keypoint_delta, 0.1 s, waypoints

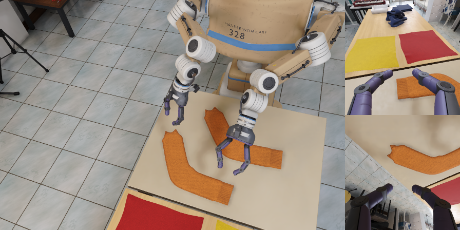R -92 933 654, -32 93 -19, 50 0 -87, 37, tips 0 -27 146, 0 26 147. L 100 936 440, -40 57 -72, -88 0 48, 38, tips 0 28 146, 0 -27 147. Base. Camera 1894, -8 81 58, 100 9 0

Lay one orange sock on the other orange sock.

R499531501498499503504499495t500500500i500500500 L500531500496500503504500498t500500500i500500499 B500500500
